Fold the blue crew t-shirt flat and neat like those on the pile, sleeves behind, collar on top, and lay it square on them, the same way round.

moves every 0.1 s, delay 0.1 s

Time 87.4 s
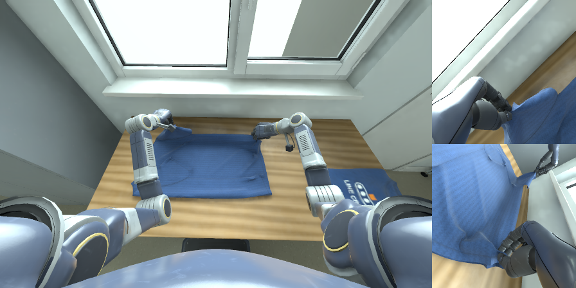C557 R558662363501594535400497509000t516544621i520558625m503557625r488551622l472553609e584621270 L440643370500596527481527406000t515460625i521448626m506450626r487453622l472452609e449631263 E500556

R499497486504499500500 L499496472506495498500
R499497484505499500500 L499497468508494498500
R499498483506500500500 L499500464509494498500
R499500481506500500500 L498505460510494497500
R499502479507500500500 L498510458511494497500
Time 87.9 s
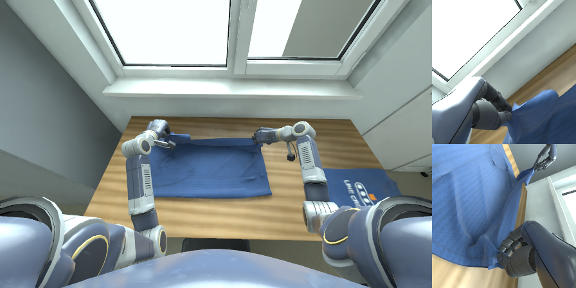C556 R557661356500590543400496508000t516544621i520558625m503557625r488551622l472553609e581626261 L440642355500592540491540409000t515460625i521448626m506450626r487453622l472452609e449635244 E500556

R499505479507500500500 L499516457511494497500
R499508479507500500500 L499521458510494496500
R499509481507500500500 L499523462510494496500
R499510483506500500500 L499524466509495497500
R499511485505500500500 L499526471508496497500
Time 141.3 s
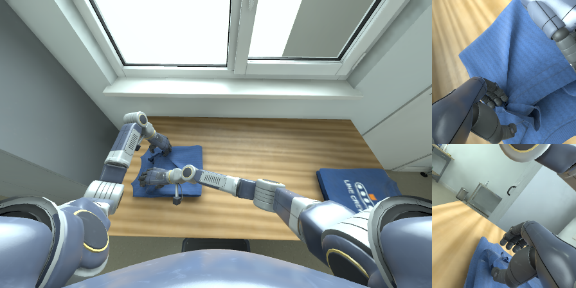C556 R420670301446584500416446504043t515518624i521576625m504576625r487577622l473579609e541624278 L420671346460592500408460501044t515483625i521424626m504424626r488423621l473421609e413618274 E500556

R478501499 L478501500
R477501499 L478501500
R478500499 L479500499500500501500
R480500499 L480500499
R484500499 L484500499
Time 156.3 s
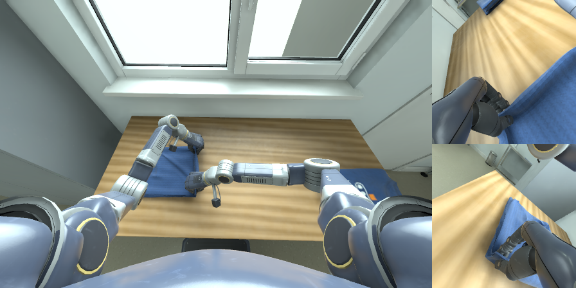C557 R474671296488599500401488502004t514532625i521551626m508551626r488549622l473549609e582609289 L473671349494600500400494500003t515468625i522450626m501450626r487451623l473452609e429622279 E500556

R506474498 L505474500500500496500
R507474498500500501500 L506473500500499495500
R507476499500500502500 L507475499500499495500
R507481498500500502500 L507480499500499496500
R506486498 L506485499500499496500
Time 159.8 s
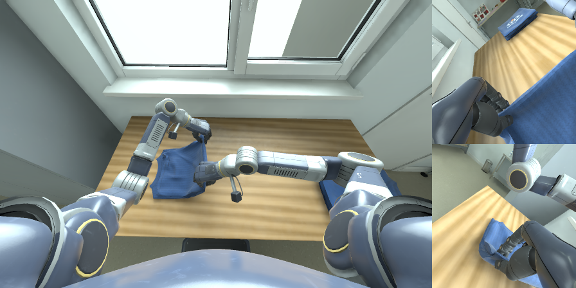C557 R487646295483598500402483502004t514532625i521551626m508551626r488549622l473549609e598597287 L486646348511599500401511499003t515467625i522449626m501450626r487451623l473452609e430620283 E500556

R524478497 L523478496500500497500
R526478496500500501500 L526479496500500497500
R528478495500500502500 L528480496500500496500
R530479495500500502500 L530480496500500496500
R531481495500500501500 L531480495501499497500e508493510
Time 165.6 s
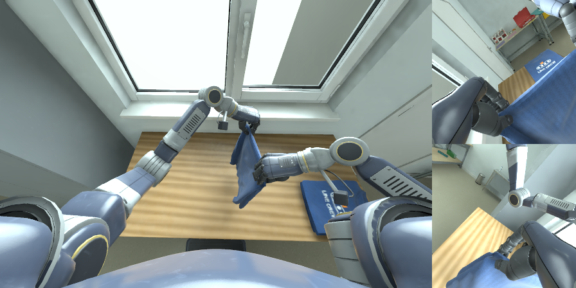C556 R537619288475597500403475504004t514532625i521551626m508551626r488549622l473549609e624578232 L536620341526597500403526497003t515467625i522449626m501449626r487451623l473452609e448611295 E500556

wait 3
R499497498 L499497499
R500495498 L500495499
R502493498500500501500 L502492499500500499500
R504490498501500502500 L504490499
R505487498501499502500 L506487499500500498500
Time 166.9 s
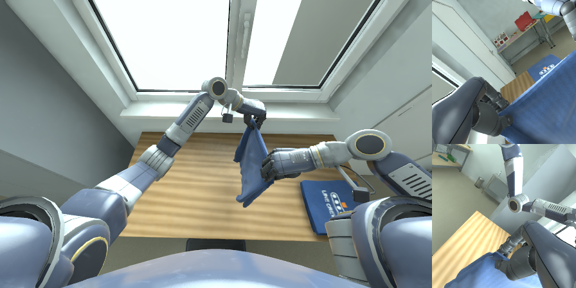C556 R541611288472596500404472502004t514532625i521551626m508551626r488549622l473549609e624576228 L540612342529596500404529498003t515467625i522449626m501449626r487451623l473452609e451607299 E500556

hold
hold
R499499499
hold
hold
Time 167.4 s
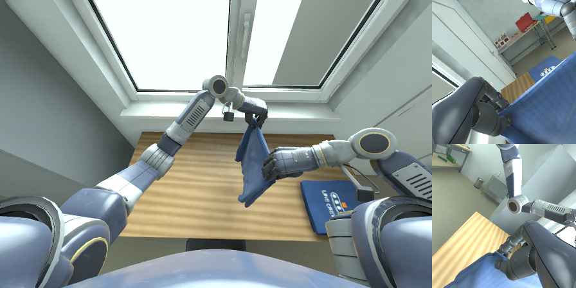C556 R541610288471596500404471502004t514532625i521551626m508551626r488549622l473549609e624576228 L541611342529596500404529498003t515467625i522449626m501449626r487451623l473452609e451607299 E500556

B500499500
B499496500
B498491500
B498486500
B497481500
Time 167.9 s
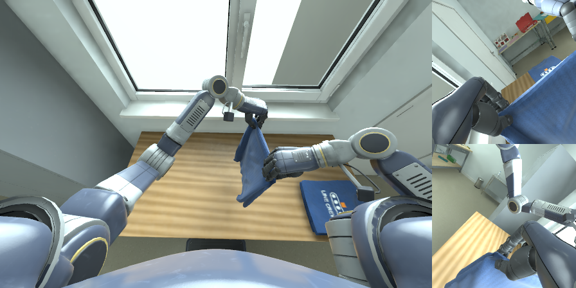C557 R542610288471596500404471502004t514532625i521551626m508551626r488549622l473549609e626576227 L541611342530596500404530498003t515467625i522449626m501449626r487451623l473452609e453607299 E500556

B496477500
B496472500
B495468500
B494464501
B493461501
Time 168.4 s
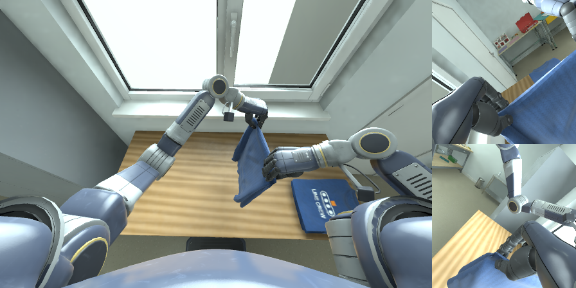C556 R541610288471596500404471502004t514532625i521551626m508551626r488549622l473549609e624576227 L541611342529596500404529498003t515467625i522449626m501449626r487451623l473452609e452607299 E500556

B493457500
B493454500
B492450500
B491447500
B491445500
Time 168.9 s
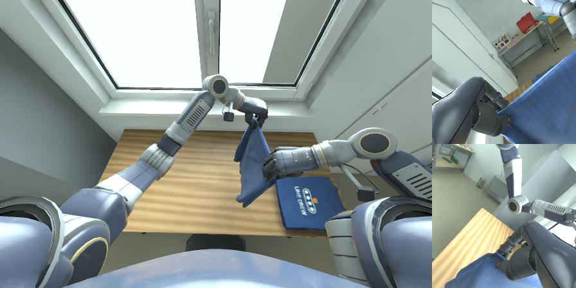C557 R541610288471596500404471502004t514532625i521551626m508551626r488549622l473549609e627576227 L541611342529596500404529498003t515467625i522449626m501449626r487451623l473452609e455607298 E500556

B491444501
B491442501
B490440500
B490439500
B490439500
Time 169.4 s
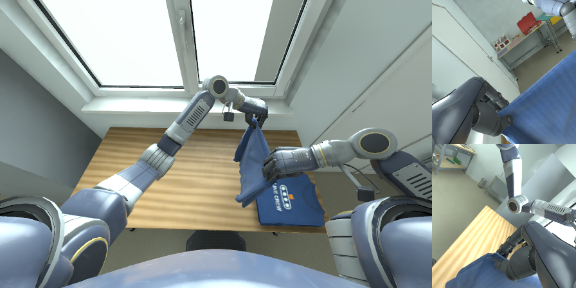C556 R541610288471596500404471502004t514532625i521551626m508551626r488549622l473549609e624576227 L541611342529596500404529498003t515467625i522449626m501449626r487451623l473452609e452607299 E500556

B490439500
B490439500
R498499498 B490439501
B490440501
B491442500
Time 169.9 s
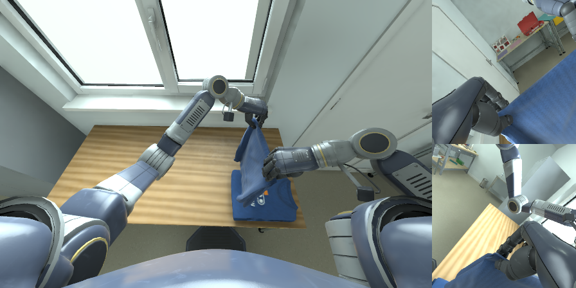C556 R541610288471596500404471502004t514532625i521551626m508551626r488549622l473549609e623576228 L541611342529596500404529498003t515467625i522449626m501449626r487451623l473452609e451607299 E500556

B491444500
B491446500
B491448501
B492451501
B493454500
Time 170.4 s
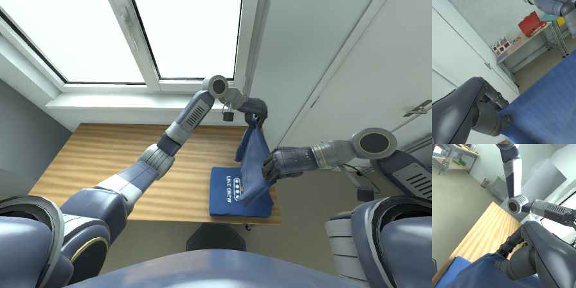C556 R541610288471596500404471502004t514532625i521551626m508551626r488549622l473549609e623576228 L541611342529596500404529498003t515467625i522449626m501449626r487451623l473452609e451607299 E500556

B493458500
B494461500
B494465500
B495469500
B496473500
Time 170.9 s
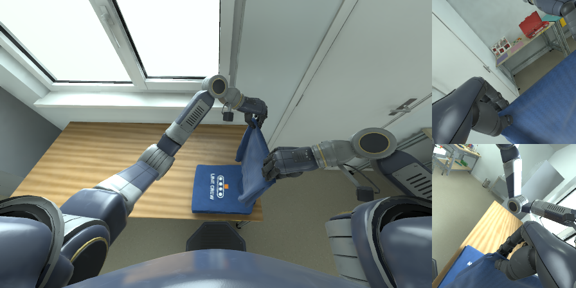C556 R541610288471596500404471502004t514532625i521551626m508551626r488549622l473549609e623576228 L540611342529596500404529498003t515467625i522449626m501449626r487451623l473452609e450607299 E500556

B497478500
B497483500
B498487500
B499492500
B499497501
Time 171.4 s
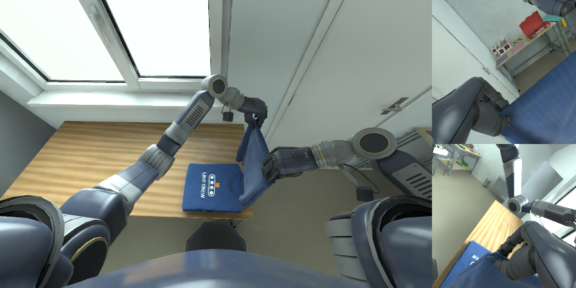C556 R541610288471596500404471502004t514532625i521551626m508551626r488549622l473549609e623576228 L540611342529596500404529498003t515467625i522449626m501449626r487451623l473452609e450607299 E500556

hold
hold
hold
hold
hold
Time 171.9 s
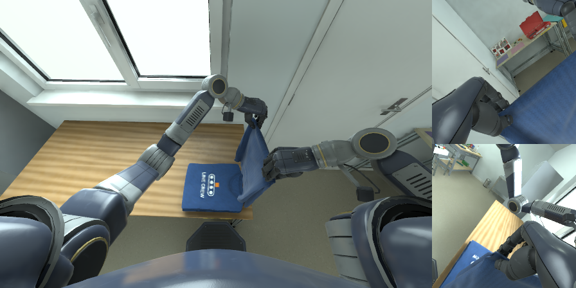C556 R541610288471596500404471502004t514532625i521551626m508551626r488549622l473549609e624576228 L541611342529596500404529498003t515467625i522449626m501449626r487451623l473452609e451607299 E500556

hold
hold
hold
hold
hold
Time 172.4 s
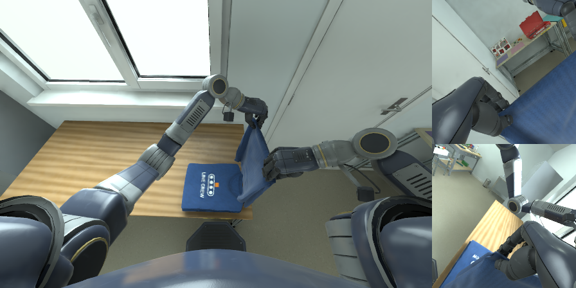C556 R541610288471596500404471502004t514532625i521551626m508551626r488549622l473549609e623576227 L541611342529596500404529498003t515467625i522449626m501449626r487451623l473452609e451607299 E500556

hold
hold
hold
hold
hold
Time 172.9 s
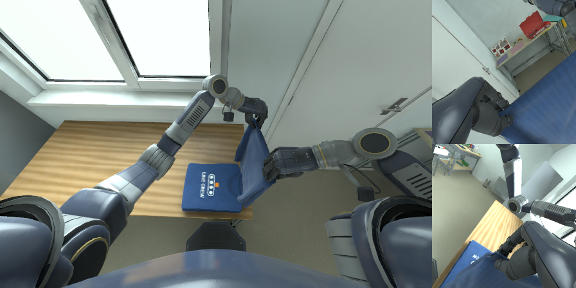C556 R541610288471596500404471502004t514532625i521551626m508551626r488549622l473549609e623576227 L541611342529596500404529498003t515467625i522449626m501449626r487451623l473452609e451607299 E500556

hold
hold
hold
hold
hold
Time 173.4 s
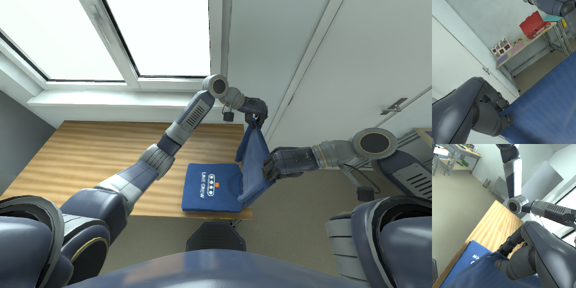C556 R541610288471596500404471502004t514532625i521551626m508551626r488549622l473549609e624576227 L541611342529596500404529498003t515467625i522449626m501449626r487451623l473452609e451607299 E500556

hold
hold
hold
hold
hold
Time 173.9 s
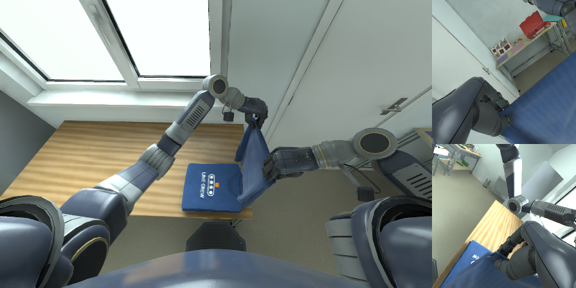C556 R541610288471596500404471502004t514532625i521551626m508551626r488549622l473549609e624576227 L541611342529596500404529498003t515467625i522449626m501449626r487451623l473452609e451607299 E500556

hold
hold
hold
hold
hold
R500500498 L500500498
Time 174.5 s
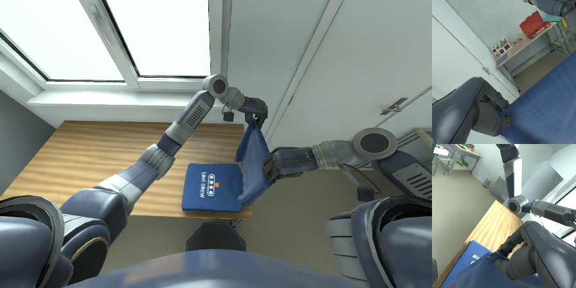C556 R541610288471596500404471502004t514532625i521551626m508551626r488549622l473549609e624576227 L541611342529596500404529498003t515467625i522449626m501449626r487451623l473452609e451607299 E500556

R501501498 L502501498
R504502498500500499500 L505502498500501500500
R507503497 L508503498
R509505497500499499500 L510504497501501500500
R510506497 L511505497501501500500
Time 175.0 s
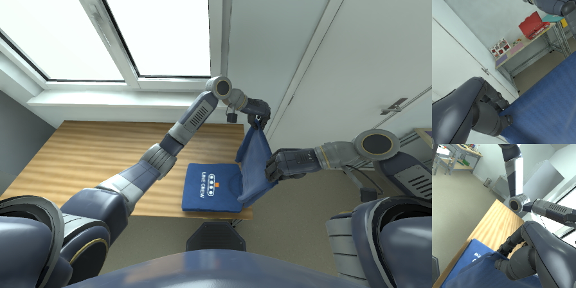C556 R544611287472596500404472502004t514532625i521551626m508551626r488549622l473549609e623577226 L544612341529596499404529499003t515467625i522449626m501449626r487451623l473452609e453607299 E500556

R509505497500500499500 L511505497
R507504497501500498500 L509504497500501500500
R505502498 L505502498
R503501499 L503500499
hold
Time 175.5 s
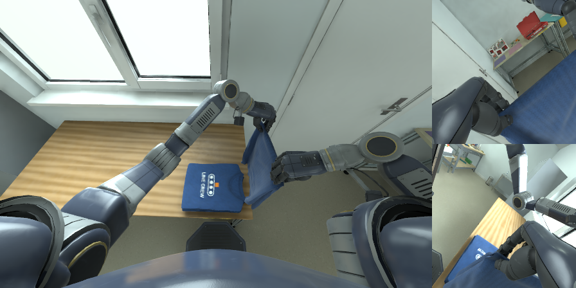C556 R549614287474597501403474501004t514532625i521551626m508551626r488549622l473549609e622578222 L550615341529596499404529501003t515467625i522449626m501449626r487451623l473452609e456606299 E500556

hold
hold
hold
hold
R498499498
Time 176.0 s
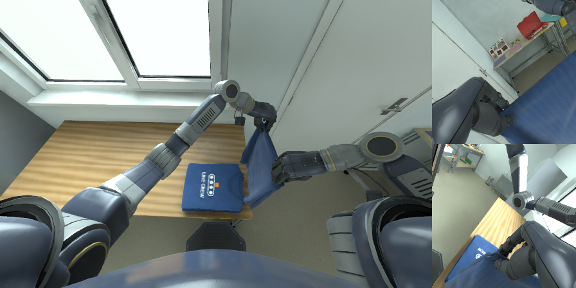C556 R549614287474597501403474501004t514532625i521551626m508551626r488549622l473549609e622578222 L550615341529596499404529501003t515467625i522449626m501449626r487451623l473452609e456606299 E500556

hold
hold
R499499498
R499501498 L498501499
R499507498e502504502 L498507499e500507501
